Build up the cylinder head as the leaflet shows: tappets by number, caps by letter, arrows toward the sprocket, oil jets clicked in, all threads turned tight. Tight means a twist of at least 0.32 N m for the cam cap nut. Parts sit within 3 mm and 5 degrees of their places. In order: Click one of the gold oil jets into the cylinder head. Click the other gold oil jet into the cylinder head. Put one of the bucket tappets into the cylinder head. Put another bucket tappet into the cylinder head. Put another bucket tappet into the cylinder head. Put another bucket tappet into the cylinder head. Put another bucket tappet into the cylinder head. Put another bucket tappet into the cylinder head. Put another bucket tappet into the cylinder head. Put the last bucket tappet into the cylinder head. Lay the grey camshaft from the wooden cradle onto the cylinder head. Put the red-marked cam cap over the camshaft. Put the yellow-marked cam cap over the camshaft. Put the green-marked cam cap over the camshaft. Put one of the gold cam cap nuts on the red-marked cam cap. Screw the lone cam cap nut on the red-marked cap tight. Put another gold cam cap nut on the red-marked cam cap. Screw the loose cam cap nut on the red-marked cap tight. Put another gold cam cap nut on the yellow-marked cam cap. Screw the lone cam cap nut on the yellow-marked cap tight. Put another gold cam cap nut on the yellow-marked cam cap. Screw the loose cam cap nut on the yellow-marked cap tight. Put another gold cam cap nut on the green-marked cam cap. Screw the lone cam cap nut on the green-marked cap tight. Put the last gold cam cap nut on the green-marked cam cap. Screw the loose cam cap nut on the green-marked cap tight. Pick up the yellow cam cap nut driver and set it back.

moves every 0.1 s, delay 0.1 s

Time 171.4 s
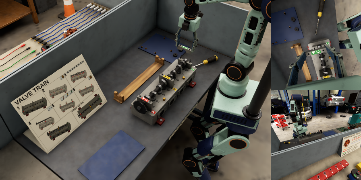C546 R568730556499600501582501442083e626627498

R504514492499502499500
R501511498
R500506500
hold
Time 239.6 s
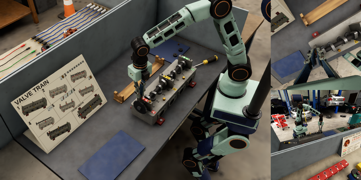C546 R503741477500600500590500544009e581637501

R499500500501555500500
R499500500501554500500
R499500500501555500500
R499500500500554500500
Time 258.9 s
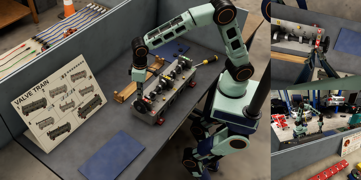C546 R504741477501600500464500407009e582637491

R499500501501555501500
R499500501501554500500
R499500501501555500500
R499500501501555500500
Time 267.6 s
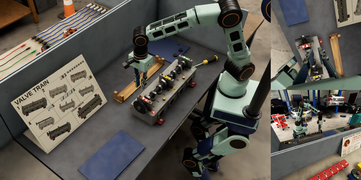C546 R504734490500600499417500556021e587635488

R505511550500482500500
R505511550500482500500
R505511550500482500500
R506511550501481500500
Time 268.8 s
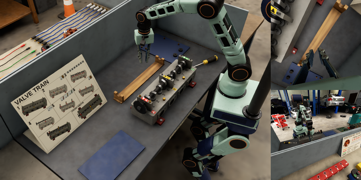C546 R509749558500600500403500475021e574643514

R505511550500482500500
R504511549500482500500
R505511549501482501500
R505511550501482501500
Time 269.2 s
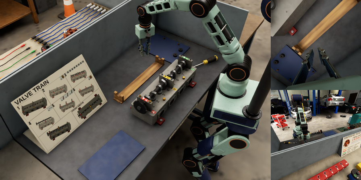C546 R511754580501600499414500450021e570650528

R505511551500482501500
R505511551500481501500
R505511550501482501500
R505511548501482501500
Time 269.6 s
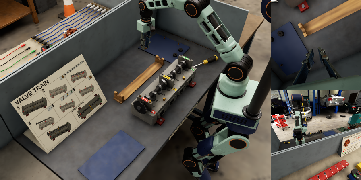C546 R512758602500600499431500427021e568661543

R505513546500483501500
R504519536500488500500
R501524520501493500500
R499520507
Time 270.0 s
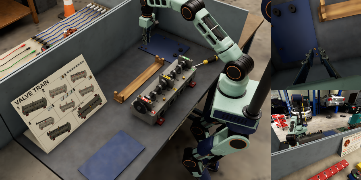C546 R514766620501600499448499414021e567674555

R500512502501499501500
R501506500
R500502500
hold
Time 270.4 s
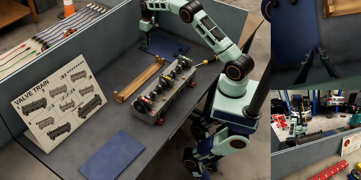C546 R514771621500600500450500413021e567675556

hold
hold
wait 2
R500507499500503500500
R500513498500506500500
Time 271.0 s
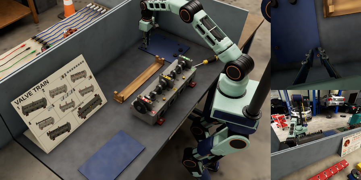C546 R514771621500600500450500414021e566676556

R500513499500506500500
R500509499500504500500
R500505499500502500500
hold
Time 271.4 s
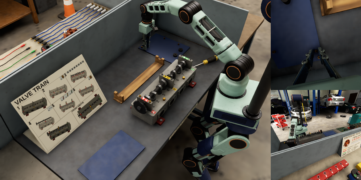C546 R514776620500600500443500418021e565677556

hold
R500500500500500500479
hold
hold
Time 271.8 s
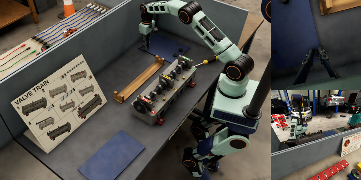C546 R514776620500600500443500418010e565677556

hold
hold
hold
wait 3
Re506499505
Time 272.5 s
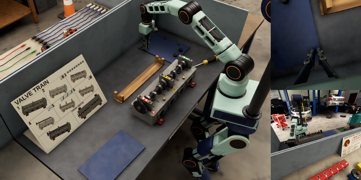C546 R514776620500600500443500418009e565677556

Re513499511
R500500500e515499513
Re514500512
Re514502512
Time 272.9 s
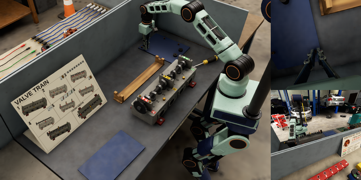C546 R514776620500600500443500418009e571677561

Re514503512
Re514503513
R500499500e514504512
R500492499500499500500e510500507
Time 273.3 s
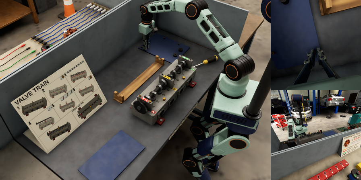C546 R514776620500600500443500418009e577678566

R500482497500498500500
R503475487500489500500
R507474473500478500500
R510477464500471500500
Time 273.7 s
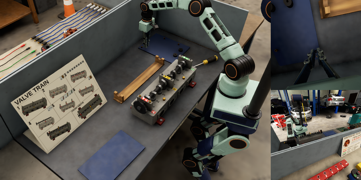C546 R515768616500600500453500412009e582669564

R511482460499468500500
R511485459499466500500
R510485460499466499500
R510485459499467499500e520478487
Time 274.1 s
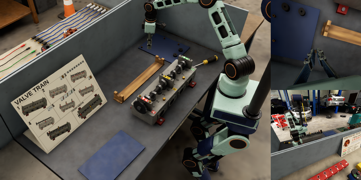C546 R520760599499600501501501400009e591655556

R511486459499467500500
R511486459498466500500
R510485459499466499500
R510486460499467499500
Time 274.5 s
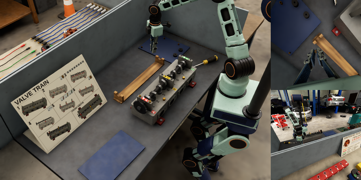C546 R526753579500600501556501417009e600645549

R511486459499467500500
R511485459499466500500
R510485460499467500500
R510486460498467499500
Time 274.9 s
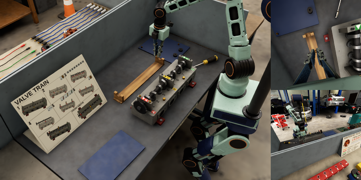C546 R530747563499600501587501451009e608638539

R510486460499467499500e515489481
R510485459499467500500
R511485459499467500500
R510485459499466500500
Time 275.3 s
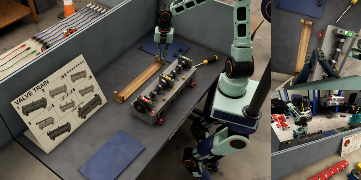C546 R536740542499600501600501507009e615632528

R509485460499467500500
R510485461499467500500e515493476
R510486461499469499500e519499498
R511486462498469499500e521505519
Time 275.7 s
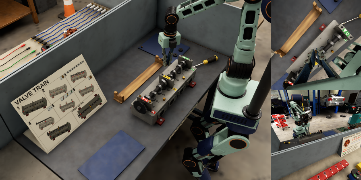C546 R541735527500600502588500548009e622629518

R510485461498467500500e520508528
R509493467499472500500e511506522
R506506475499479500500e500503511
R503513485499488500500
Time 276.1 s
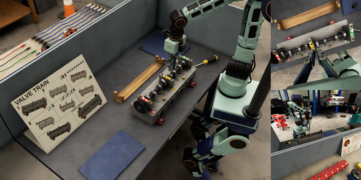C546 R545732512500600501558499581009e626631527

R501513494
R500509499499499500500
hold
hold
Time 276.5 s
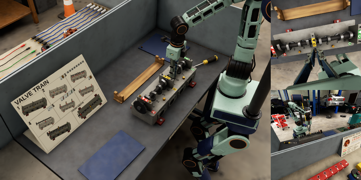C546 R546737509500600500552500586009e625631527

hold
hold
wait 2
R499504500
R497508500
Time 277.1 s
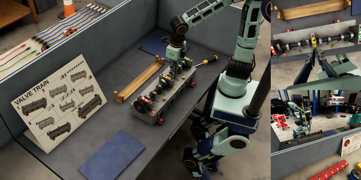C546 R546737509500600500552500586009e624631526

R497508500
R498506500
R500504500
R500504500
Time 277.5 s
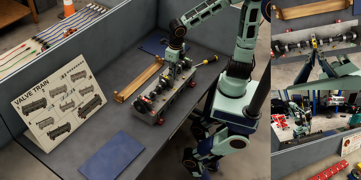C546 R545740509500600500552500586009e622630524

hold
R499501500
hold
hold
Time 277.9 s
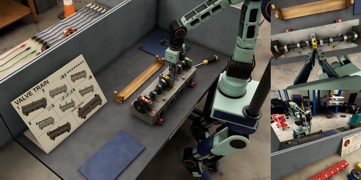C546 R545741509500600500552500586009e622630524

R499500500501524500500e500495482
R499500500501547500500
R499500500501554500500e500495474
R499500500500555500500
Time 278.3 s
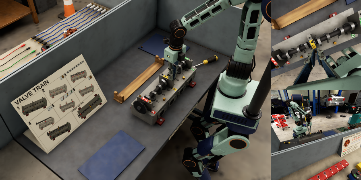C546 R545741509500600500584500554009e622628516

R499499500500555500500
R498499500501556500500e498497486
R498499500501555500500
R498499500500555500500
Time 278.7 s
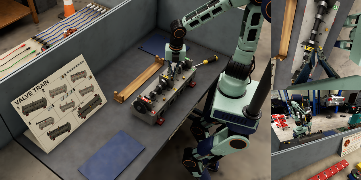C546 R545741509500600500597500474009e622627510

R498499500500555500500
R498499500500555500500e499500492
R498499500500556500500
R498499500500555500500
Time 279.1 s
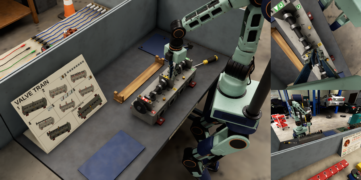C546 R545741509501600500546500411009e621627508

R498499500500556500500
R498499500501556500500
R498499500501555500500
R498499501500555501500
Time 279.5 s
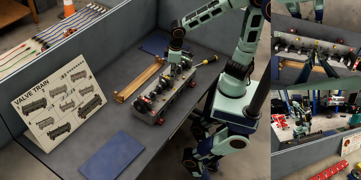C546 R545741509501600500464500407009e621627507

R498499501500555501500e501500505
R498499501500555500500
R498499501500554500500
R498499501501556500500
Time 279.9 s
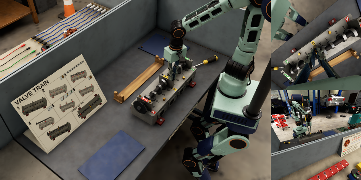C546 R545741509501600499407500463009e621627508

R498499501501556500500
R498499501501555500500
R498499501500555500500
R498499501500555500500
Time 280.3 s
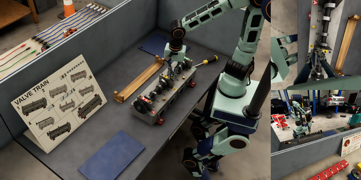C546 R545741509501600500410501545009e621627507

R499499501501556500500
R499498501501552500500
R499497501500532500500
R499496501500511501500
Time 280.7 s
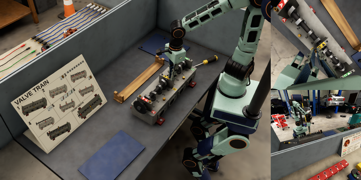C546 R545741509500600500467501595009e621627507

hold
hold
R499499501500500500510
R500501501500498500507
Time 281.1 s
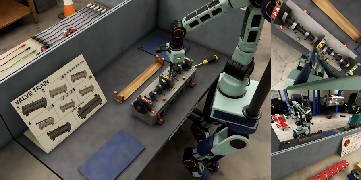C546 R545741509500600499472500596009e621627507

R500501500501488500500
R500501500501475500500
R500501500500461500500
R500500500499451500500e501501502
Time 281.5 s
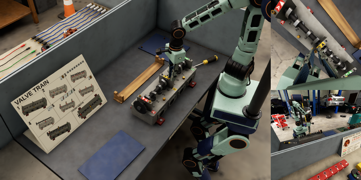C546 R545741509500600500447500585016e621627508

R500500500500446500500
R501500500500446501500e501500503
R500500500500446500500
R500500500500445500500
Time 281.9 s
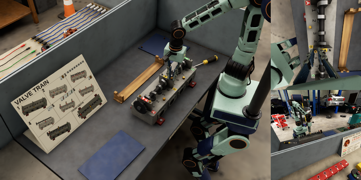C546 R545741509500600500402500520016e621627509

R500500499500445500500
R501500500499445500500e501502509
R500500500499445500500
R500500500500444500500e501503513
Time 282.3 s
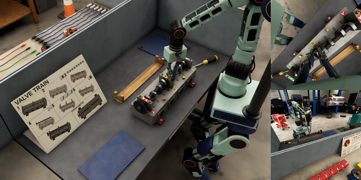C546 R545741509500600500419500441016e622628513

R500500500500445501500
R500500500500445500500e501505524
R500500501500446500500
R500500500500446500500e499510535
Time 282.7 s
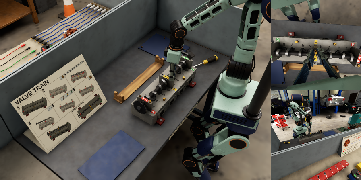C546 R545741509500600500491500400016e622631524

R501500500500446500500
R500500500500446500500
R500501500500445500500
R500500500500445500500
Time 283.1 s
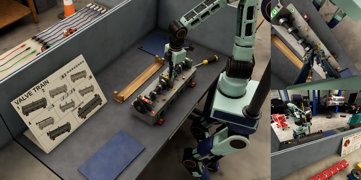C546 R545741509500600500567500426016e619638543

R500500500500445500500e492524538
R500500500499445500500
R500500500499445500500
R499500501500446501500
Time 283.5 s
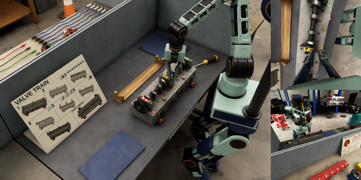C546 R545741509500600500600500502016e615650559

R500500500500446501500
R500500500500450500500
R500500500500469500500
hold
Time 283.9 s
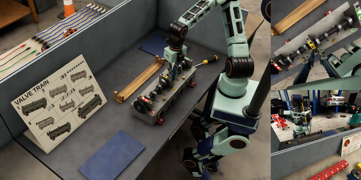C546 R545741509500600500571500570016e609662569

hold
R500501500500500500484
hold
R500500500
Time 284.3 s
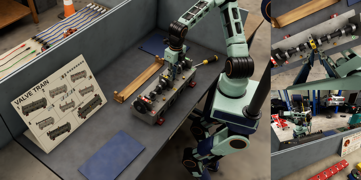C546 R545741509500600500568500573012e609662569

hold
hold
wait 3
R501499500
hold
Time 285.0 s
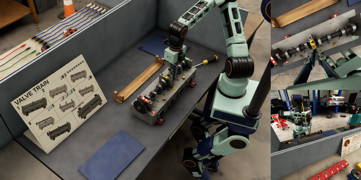C546 R545741509500600500569501573009e609662569

hold
R501499500500523499500
R501499500500547499500
R501499500501554500500
R501499499501554499500
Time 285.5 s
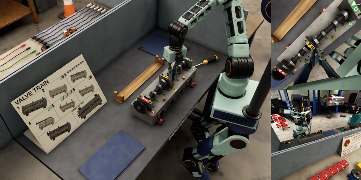C546 R545741509500600499596500526009e614653562

R500499499501555499500
R500499499501555500500
R500499499501555500500
R500499499500555500500
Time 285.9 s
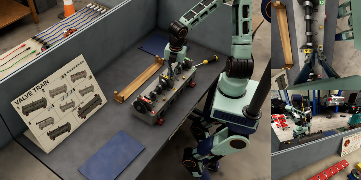C546 R545741509500600500583500445009e619640545

R499498499500554500500
R499498500501554499500
R499498500501555499500
R499498500501555500500
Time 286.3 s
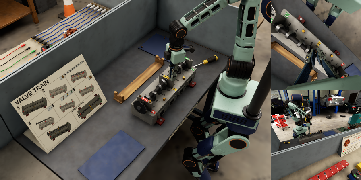C546 R545741509501600500515500401009e621631527

R499498500501554500500
R499498500501554500500
R499498501501555500500
R499498501501554500500e500496482
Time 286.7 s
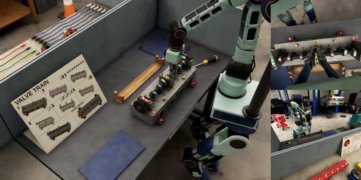C546 R545742509500600500436500423009e622628515

R499498501501554500500
R499498501501555500500
R499498501500555500500
R500498502500555500500
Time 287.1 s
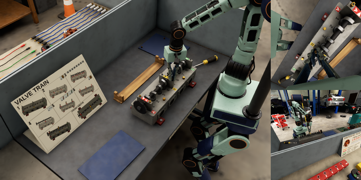C546 R545742509500600499400500495009e621627510

R500498502501555500500e501499494
R500498502501554500500
R500498501501555499500
R500498501500548499510
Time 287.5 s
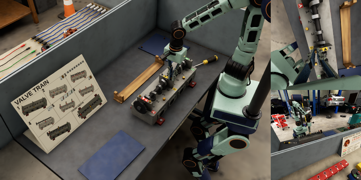C546 R545742509500600500437500577009e621627507

R501498501500520500507
R501498501500486500500
R501500500500463500500
R500500500500451500500
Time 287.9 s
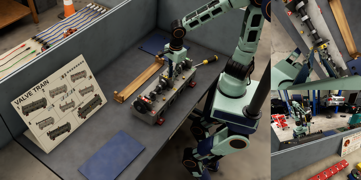C546 R545741509500600499424500565019e622627509

R500500500500446501500
R500500500500446501500e501501507
R500500500500445500500
R500500500500445500500
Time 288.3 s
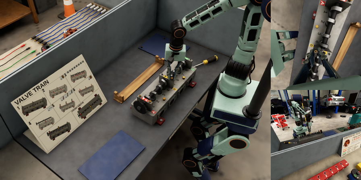C546 R545741509500600500401500489016e622628512

R500500500500444500500
R501500500500445500500e501504520
R500500500500445500500
R500500500500446500500
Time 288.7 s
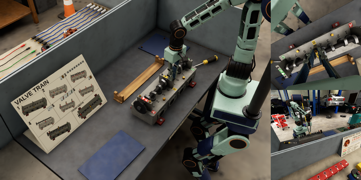C546 R545741509500600500442500418016e622630522

R500500500499446500500e499512537
R500500500499446500500
R500500500500446501500
R500500500500445501500
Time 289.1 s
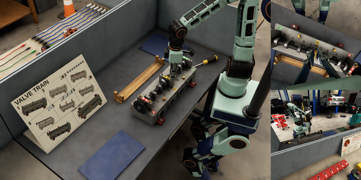C546 R545741509500600500522500402016e620636539

R500500500500445500500
R500500500500445500500
R500500500500446500500
R500500500500446500500
